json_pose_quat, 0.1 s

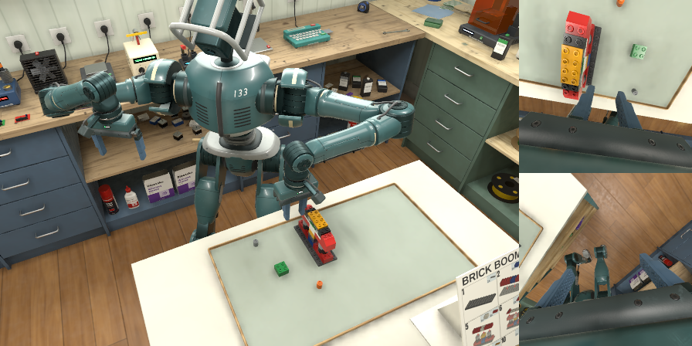R 345 -234 286, 0 0 -100, 0 -100 0, 110. L 368 260 152, 0 0 -100, 55 -83 0, 37. Base. Camera 1065 306 958, -71 -15 -68, -18 98 -2
{"right": {"position": [0.345, -0.234, 0.286], "rotation": [0.000, 1.000, 0.000, 0.000], "gripper": 0.110}, "left": {"position": [0.368, 0.260, 0.152], "rotation": [0.000, 0.957, 0.289, 0.001], "gripper": 0.037}, "base": [0.000, 0.000, 0.000]}

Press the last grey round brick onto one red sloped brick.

{"left": {"position": [0.380, 0.212, 0.123], "gripper": 0.031}}
